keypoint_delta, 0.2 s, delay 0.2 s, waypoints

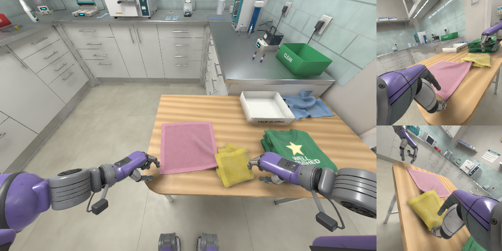R 239 448 143, -9 99 12, -64 -15 75, 19, tips 15 23 124, 15 71 126, 6 44 74, -10 40 66. L -126 462 153, 43 90 1, -44 22 -87, 17, tips 15 -24 124, 15 -70 126, 6 -43 74, -10 -40 66. Base. Head 0 52. Camera 1308, 0 78 62, 100 0 0

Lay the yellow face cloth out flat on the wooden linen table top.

R496482511506501494500501500t500500500i500500500m500500500r500500499 L502480510486505490494505496t500502500i500499500m500500500r500500499 B500500500
